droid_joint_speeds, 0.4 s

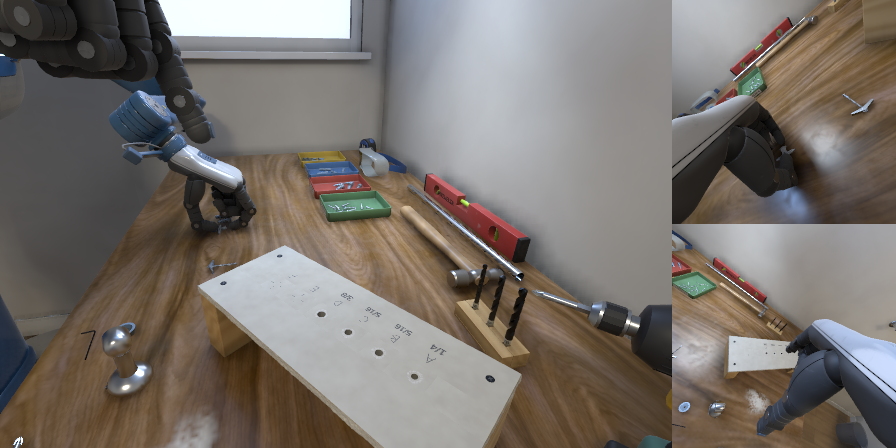R joints -15 67 38 133 69 -88 26, 520 -512 315, 0 0 -100, 100 0 0, 97, tips 21 -16 175, 22 143 178, 9 62 106, -14 57 94, -30 55 85. L joints 49 21 -87 117 13 -97 89, 544 -71 -2, 0 0 -100, -100 0 0, 10, tips 24 -44 154, 25 -88 156, 9 -61 106, -14 -57 94, -30 -55 85. Torso joints 373. Camera 640 -797 361, 20 87 -45, 98 -22 1

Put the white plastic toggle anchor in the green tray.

[0.00, 0.00, 0.00, 0.00, 0.00, 0.00, 0.00, 0.29, 0.000, 0.000, 0.000, 0.000, 0.000, 0.000, 0.000, 0.000, 0.000, 0.000, 0.000, 0.000, 0.000, 0.000, 0.000, 0.00, 0.00, 0.00, 0.00, 0.00, 0.00, 0.00, 0.98, 0.000, -0.010, 0.000, 0.002, 0.014, 0.001, 0.000, 0.000, 0.000, 0.000, 0.000, 0.000, 0.000, 0.000, 0.000, 0.000]
